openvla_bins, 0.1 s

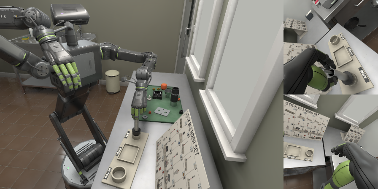R -273 -55 623, -3 86 51, 78 35 -53, 96, tips 15 -12 123, 21 106 124, 4 106 125, -13 107 122, -28 104 102. L -28 114 893, 0 86 50, 18 -49 85, 17, tips 15 -29 124, 24 -60 126, 6 -62 125, -10 -43 56, -22 -42 51. Base. Camera 721, 3 -86 -51

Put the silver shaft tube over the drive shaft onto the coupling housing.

128 128 128 128 128 128 255 128 128 128 128 128 128 128 128 128 128 128 128 128 128 128 128 129 129 128 128 128 5 128 128 128 128 128 128 128 128 128 128 128 128 128 128 128 128 128 128
